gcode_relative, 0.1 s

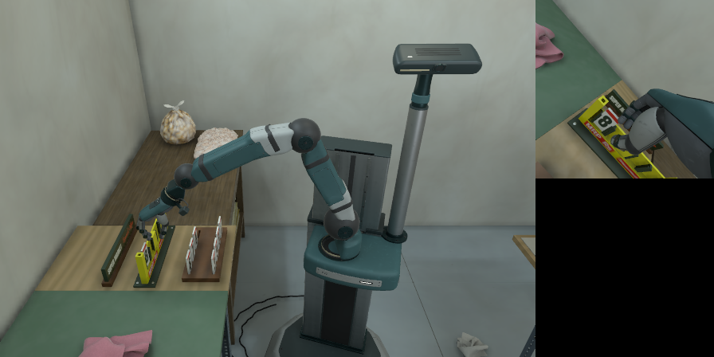R 293 -547 996, -1 -5 -100, 41 -91 4, 23, tips 15 28 124, 21 66 125, 5 66 125. Base. Camera 1122 105 1803, -81 -27 -52, -31 95 -1

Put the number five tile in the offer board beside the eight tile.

G91 G1 X-16.7 Y15.3 Z-4.3 A0.0 B0.4 C-0.1 S23.3
